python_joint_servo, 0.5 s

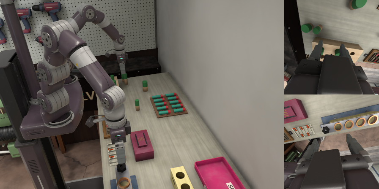R joints 47 23 -5 118 0 44 -47, 305 -450 224, 0 0 -100, 0 -100 0, 94. L joints 30 22 24 97 0 36 -29, 403 386 150, 2 1 -100, 2 -100 -1, 57. Torso joints 759. Base. Camera 302 -1106 843, 13 85 -52, 98 -18 -6
right.servo_j([0.819, 0.406, -0.095, 2.063, 0.000, 0.767, -0.820])
right.gripper.move(0.094)
left.servo_j([0.525, 0.376, 0.416, 1.692, 0.006, 0.630, -0.514])
left.gripper.move(0.057)
torso.move(0.759)
base.move(0.000, 0.000, 0.000)

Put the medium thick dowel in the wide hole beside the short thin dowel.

right.servo_j([0.820, 0.405, -0.095, 2.064, 0.000, 0.767, -0.821])
left.servo_j([0.330, 0.588, 0.342, 1.434, 0.046, 0.687, -0.347])
